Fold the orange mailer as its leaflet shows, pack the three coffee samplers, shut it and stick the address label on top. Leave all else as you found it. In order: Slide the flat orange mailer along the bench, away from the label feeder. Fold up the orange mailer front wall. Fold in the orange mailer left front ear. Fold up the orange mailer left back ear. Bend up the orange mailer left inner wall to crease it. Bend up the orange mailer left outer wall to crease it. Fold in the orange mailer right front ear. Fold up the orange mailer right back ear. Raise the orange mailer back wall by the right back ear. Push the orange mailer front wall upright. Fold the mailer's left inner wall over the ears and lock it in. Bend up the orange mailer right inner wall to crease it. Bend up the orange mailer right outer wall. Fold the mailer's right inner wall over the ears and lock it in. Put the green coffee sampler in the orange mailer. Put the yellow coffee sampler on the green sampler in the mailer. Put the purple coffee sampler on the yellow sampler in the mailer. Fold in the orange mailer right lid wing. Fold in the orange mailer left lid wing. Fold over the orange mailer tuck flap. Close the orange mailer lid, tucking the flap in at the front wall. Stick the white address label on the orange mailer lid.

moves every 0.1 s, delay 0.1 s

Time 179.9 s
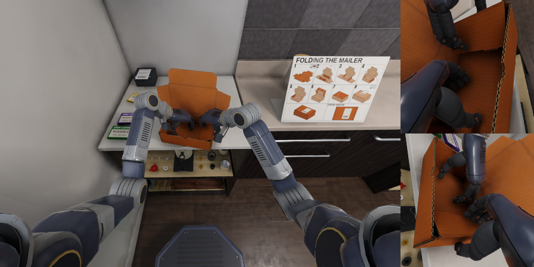C551 R511629358500598520424487563051t514514624i520579625m504580625r487580621l473582609e573625282 L481638364499600504411501455063t515495624i522416625m504417625r488415622l472414609e445623288

Lt500491500i499501500
R499502501499500498500 Lt500492500m500499500
Rm499499500 Lt500493500i499500500
Rt502502500 Lt500494501
Rt501501500i501496500r500496500l500497500
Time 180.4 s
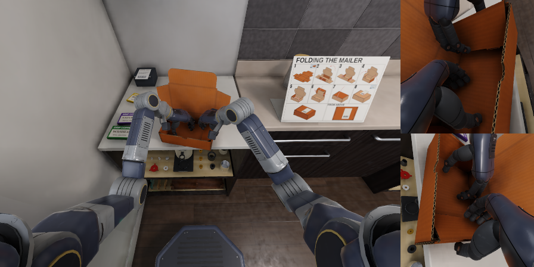C551 R510631358509598516423497564050t515514624i520579625m504579625r487580621l473582609e572621288 L481638364499600504411501455063t515495624i521416625m504417625r488415622l472414609e445623288

Rt501500500i501488500m499500500r500488500l500489500
Ri500488500r500492500
Ri500488500m500501500r500502500l500490500 Lt500492500
Rt501509500i500500499m501498500r500498499l500499500 Lt500491500i500501501
Rt501510500i500502499m501497500r500498500l500502500 Lt500490500
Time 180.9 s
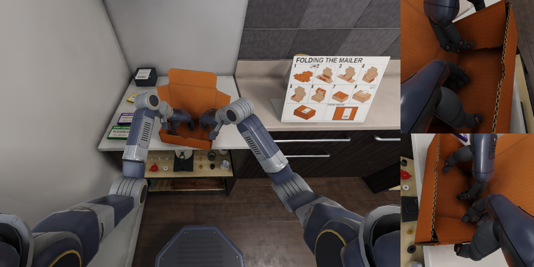C551 R510631358508598516423496564045t514512624i521566626m504579625r487576622l473570610e572621288 L481638364499600504410501455063t515495624i521417625m504417625r488415622l472414609e445622288

Rt501512499i500499499m500495500r500499500l500501500
Rt501513498r500499500 Lt500491500
R499501502500500500500t502514498i500496499m500496499r500498499l500498500
R500501502502496498500t502515498i499495499m500496499l500497500 Lt500492500
R500501502505491497500t502515498m500496499 Li499500500
